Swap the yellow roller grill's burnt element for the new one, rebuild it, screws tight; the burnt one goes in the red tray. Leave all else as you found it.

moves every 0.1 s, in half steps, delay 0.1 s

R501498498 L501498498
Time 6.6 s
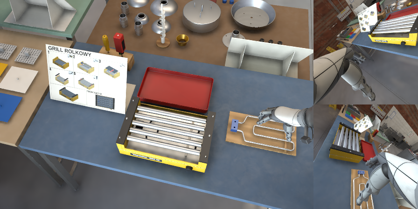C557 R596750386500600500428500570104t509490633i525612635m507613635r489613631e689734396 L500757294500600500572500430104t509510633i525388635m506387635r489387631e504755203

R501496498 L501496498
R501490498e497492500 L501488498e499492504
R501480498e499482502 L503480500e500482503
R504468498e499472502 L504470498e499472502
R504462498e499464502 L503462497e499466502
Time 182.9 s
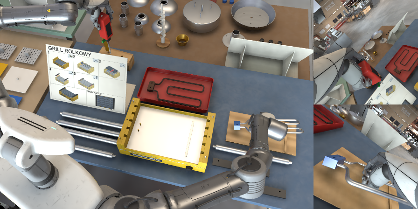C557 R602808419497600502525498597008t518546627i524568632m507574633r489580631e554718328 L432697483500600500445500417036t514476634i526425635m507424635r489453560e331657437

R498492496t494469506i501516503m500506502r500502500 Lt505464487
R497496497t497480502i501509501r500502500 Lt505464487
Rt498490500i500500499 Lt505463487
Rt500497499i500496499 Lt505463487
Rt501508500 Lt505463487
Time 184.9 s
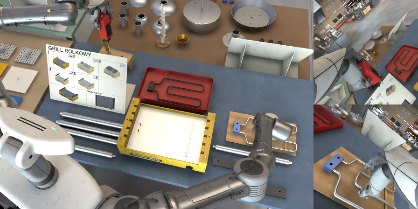C557 R604806416497600502523499597068t512509634i525593635m507593636r489593632e555717326 L432697483500600500445500417036t514476634i526425635m507424635r489453560e331657437

R495520496 Lt505463487
R495522496 Lt505463487
R497516497 Lt505463487
R497506497 Lt505464487
Lt505464487
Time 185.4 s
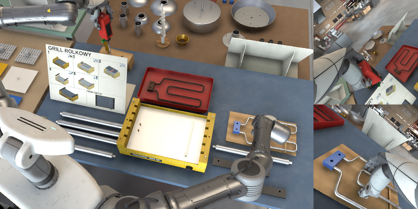C557 R604811416497600502523498597068t512508634i525593635m507592635r489593632e553721328 L432697483500600500445500417036t514476634i526425635m507424635r489453560e331657437

Rm500501500 Lt505464487
Rm499501500 Lt505463487
Rt501504500i500497500m500497500r500497500 Lt505463487
R497498497t501508500i500493500m500494500r500494500 Lt505463487
R497496497t502511500i500490500m500490500r500491500 Lt505464487
Rt501505500i500495500m500494500r500495500 Lt505464487
Rt500499500i499500500m500495500r500495500 Lt505464487
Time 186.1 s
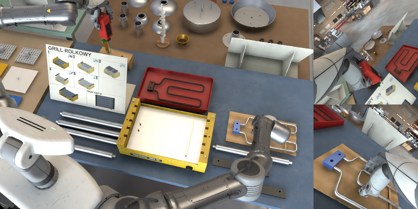C557 R604811416497600502523499597056t513515634i525586635m507587635r489588632e553722328 L432697483500600500445500417036t514476634i526425635m507424635r489453560e331657437

Rt500511499i499494499m500498499r500495500 Lt505463487
Rt502527496i499486498m500494499r500496499 Lt505463487
Rt504540490i499479496m500491498r500495499 Lt505463487
R497496497t504539490 Lt505464487
R497492497t504539489i498478495m499488497 Lt505464487
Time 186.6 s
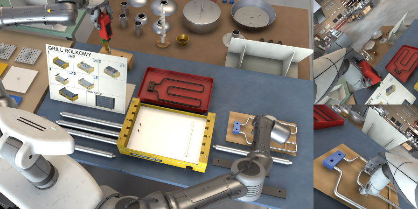C557 R604811416497600502523499597051t513517634i525584635m507585635r489585631e553721328 L432697483500600500445500417036t514476634i526425635m507424635r489453560e331657437

R497486497t503536490i498479496m499489498 Lt505464487
R497478497t503533492i498481497m500490498r500495499 Lt505463487
R497476497t502529493i498483497m500491498r500496499 Lt505463487
R497482497t502526495i499485498m500492499 Lt505463487
Rt501523496i499486498m500493499r500497500 Lt505464487
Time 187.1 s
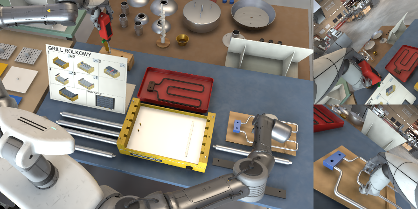C557 R604807416497600502523499597051t513517634i525584635m506585635r489585631e555719326 L432697483500600500445500417036t514476634i526425635m507424635r489453560e331657437

Rt501521496i499487498m500494499 Lt505464487
Rt501520497i499488499r500498500 Lt505464487
Rt501520497 Lt505463487
Rt501523496i499486498m500493499r500497500 Lt505463487
R494494498t501524495 Lt505463487
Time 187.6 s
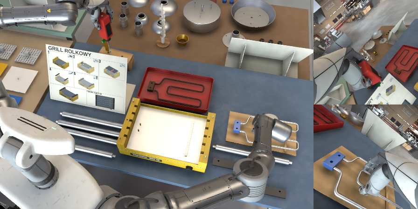C557 R604807416497600502523499597052t513516634i525584636m507585635r489585631e555719326 L432697483500600500445500417036t514476634i526425635m507424635r489453560e331657437

R493494499t501524495 Lt505464487
R494494500t501524496 Lt505464487
Rt501524495m500493498 Lt505464487
Rt501524495 Lt505463487
Rt501524495 Lt505463487
R497490497t501524495 Lt505463487
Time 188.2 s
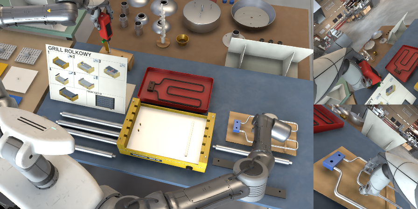C557 R604807417497600502523499597052t513516634i525584636m507584635r489585632e555718326 L432697483500600500445500417036t514476634i526425635m507424635r489453560e331657437

R495480496t501525495i498486497 Lt505464487
R494462498t501525495e504476498 Lt505464487
R493440496t501524496e509458492 Lt505464487
R479426497t501526495i499485497r500496499e512438486 Lt505463487
R454422498t502527494e511420478 Lt505463487
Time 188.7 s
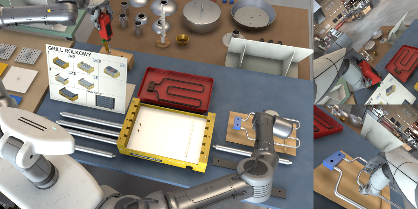C557 R603798417497600502523499597052t513516634i525584635m507584635r489585631e556712324 L432697483500600500445500417036t514476634i526425635m507424635r489453560e331657437

R433422498t502527494e507410480 Lt505463487
R420424494t501527495 Lt505464487
R415428495502500501500t501527495m500493499r500497500 Lt505464487
R412430495t501527495 Lt505464487
R412444495500500503500t501526495 Lt505463487
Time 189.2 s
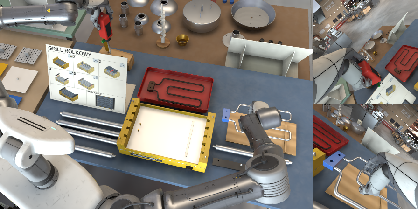C557 R585779416497600503523498597051t513516634i525584635m507584635r489585631e558687317 L432697483500600500445500417036t514476634i526425635m507424635r489453560e331657437

R410466494t501525495 Lt505463487
R405486494t501525495 Lt505463487
R395498496500500503500t501525496i498486498 Lt505464487
R389502496t501525496 Lt505464487
R389502496t501525496 Lt505464487
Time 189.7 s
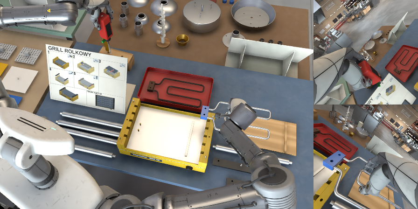C557 R559773415497600503524498597052t513516634i525584635m507584635r489585631e559685308 L432697483500600500445500417036t514476634i526425635m507424635r489453560e331657437

R388502495t501525495 Lt505463487
R386502497502500504500t501525495e499522523 Lt505463487
R388502495t501525495r501497500e497520531 Lt505463487
R389502496t501526495e497524534 Lt505464487
R389502496t501526494e493524544 Lt505464487
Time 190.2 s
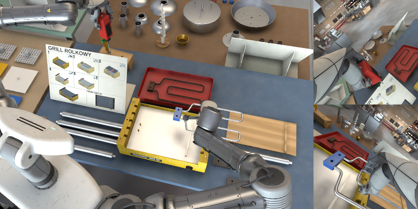C557 R529774414495600504525498597052t513516634i524584635m507584635r489585631e560691310 L432697483500600500445500417036t514476634i526425635m507424635r489453560e331657437

R390502495t501526494e491524550 Lt505464487
R390500495t501526495i499485497e490524555 Lt505463487
R389502494500498503500t501526495m500492498e484524561 Lt505463487
R398500496t501525495 Lt505463487
R415500495t501525495 Lt505464487
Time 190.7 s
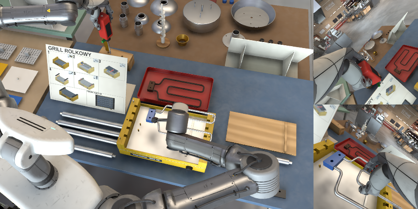C557 R500775413494600504524498597051t513516634i525584635m507584635r489585632e557698323 L432697483500600500445500417036t514476634i526425635m507424635r489453560e331657437

R435500496t500525495m500493498 Lt505464487
R459500496t500525495 Lt505464487
R477500496t500525495 Lt505463487
Rt500525495 Lt505463487
Rt501526495 Lt505463487
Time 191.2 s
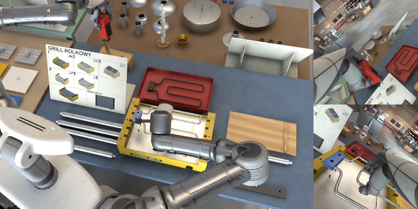C557 R487776413494600504524498597051t513516634i525584635m507584635r489585632e553702333 L432697483500600500445500417036t514476634i526425635m507424635r489453560e331657437

Rt501526495 Lt505464487
R500496497t501526495 Lt505464487
Rt501526495 Lt505464487
Rt501526495 Lt505463487
R503498497t501526495 Lt505463487
Rt501526495 Lt505463487
Rt501526495 Lt505464487
Rt501526495 Lt505464487
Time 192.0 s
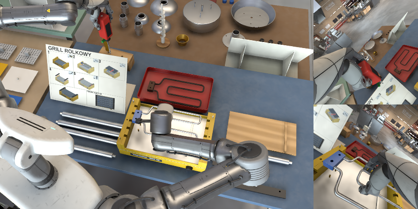C557 R488775413494600504524498597051t513516634i525584635m507584635r489585632e553702333 L432697483500600500445500417036t514476634i526425635m507424635r489453560e331657437

Rt501526495 Lt505464487
R500500497t500526495r499496500 Lt505463487
R501506496t500526495 Lt505463487
R501516496t500526495 Lt505463487
R502534494t500526495r500496499e497524503 Lt505463487
R502548494499502502500t500527495e495532506 Lt505464487
R502554494t500527495e496540502 Lt505464487
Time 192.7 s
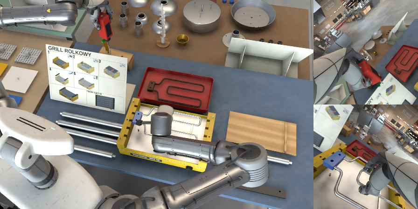C557 R488780413494600504524498597052t513516634i525584635m507584635r488584632e553705333 L432697483500600500445500417036t514476634i526425635m507424635r489453560e331657437

R501550496t500527495r500497500 Lt505464487
R501538496t500527495 Lt505463487
R500522497t500528494 Lt505463487
R500508497t500527494 Lt505463487
Rt500527494 Lt505463487
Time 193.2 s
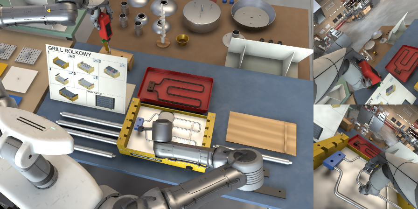C557 R488792412493600503525499597052t513516634i525584635m507584635r489585632e552714333 L432697483500600500445500417036t514476634i526425635m507424635r489453560e331657437

Rt500527494 Lt505464487
Rt500527495 Lt505464487
Rt500527495 Lt505464487
Rt500527495 Lt505463487
Rt500526495 Lt505463487
Rt500526495 Lt505463487
R500498497t500526495m500493499 Lt505464487
R500500497498498499500t500526495 Lt505464487
R498502496500496497500t500526495 Lt505464487
R498504499t500526495i499486498 Lt505463487
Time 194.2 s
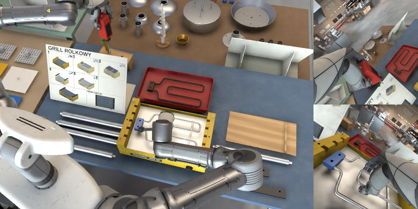C557 R488792412494600502524499597052t513516634i525584635m507584635r489585632e552715333 L432697483500600500445500417036t514476634i526425635m507424635r489453560e331657437

R500506497500500500500t500526495 Lt505463487
R500506497t500526495 Lt505463487
R500506497t500525495 Lt505463487
Rt499525495 Lt505464487
Rt499525495 Lt505464487
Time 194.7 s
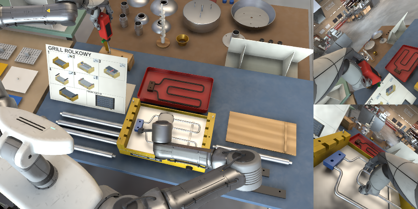C557 R488795412494600502523499597052t513516634i525584635m507584635r489585632e552716334 L432697483500600500445500417036t514476634i526425635m507424635r489453560e331657437

Rt499526495 Lt505464487
Rt499526495 Lt505463487
R500498497t499526495 Lt505463487
R500504497t499526495 Lt505463487
R500510497t499526495r501496499 Lt505463487
R500512497t499526495 Lt505464487
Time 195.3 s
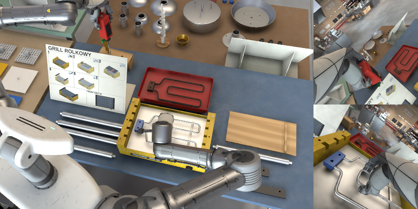C557 R488796412494600502523499597052t513516634i525584635m507584635r489585632e552717334 L432697483500600500445500417036t514476634i526425635m507424635r489453560e331657437

R500512497t499526495 Lt505464487
Rt499526495r500497500 Lt505464487
Rt499526495 Lt505463487
R501500496t499526495 Lt505463487
Rt499526495 Lt505463487
Rt499520496i499489498m500495499r500497500 Lt505464487
Rt500507500i500496500m500498500r500499500 Lt505464487
R500498497t500499500i500501500m500501500r500501500 Lt505464487
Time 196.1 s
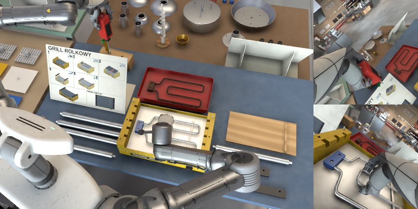C557 R488798412495600503523499597052t513516634i525584635m507585635r489585632e552719333 L432697483500600500445500417036t514476634i526425635m507424635r489453560e331657437

Lt505463487
R500496497i500501500m500501500r500501500 Lt505463487
Rt500500499i500501500m500501500r500502500 Lt505463487
Rt500498500i500503500m500503500r500503500 Lt505463487
Rt499494500i500506500m500506500r500506500 Lt505464487
Rt499494500i500506500m500506500r500506500 Lt505464487
Rt499497500 Lt505464487
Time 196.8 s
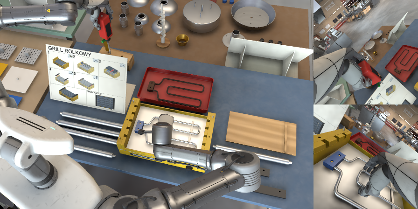C557 R488797412494600502523499597064t512510634i525590636m507590635r489591632e552719333 L432697483500600500445500417036t514476634i526425635m507424635r489453560e331657437

Lt505463487
R500488497t500501500e500486506 Lt505463487
R500472497e502472507 Lt505463487
R500454497 Lt505463487
R500440497 Lt505464487
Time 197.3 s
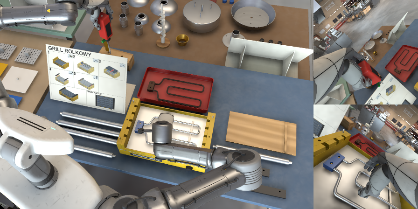C557 R488794412494600502523499597068t512509634i525593636m507593635r489593632e552716334 L432697483500600500445500417036t514476634i526425635m507424635r489453560e331657437

R500442497 Lt505464487
R500454497 Lt505464487
R500472497 Lt505463487
R500488497 Lt505463487
Lt505463487
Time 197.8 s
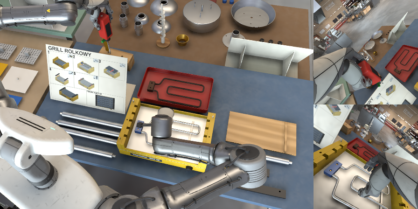C557 R488782412494600502523499597067t512509634i525593636m507593635r489593632e553707333 L432697483500600500445500417036t514476634i526425635m507424635r489453560e331657437

Lt505463487
R500498497 Lt505464487
Lt505464487 B497505496
Lt505464487 B490516487
Lt505463487 B481530477
Lt505463487 B475540469
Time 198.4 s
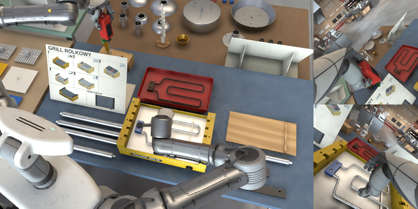C557 R488783411494600502525499597067t512509634i525593636m507593635r489593632e550707331 L433697482500600500443500418036t514476634i526425635m507424635r489453560e330657438

Lt505463487 B473543467
Lt505464487 B474541469
Lt505464487 B480532475
Lt505463487 B488520484
Lt505463487
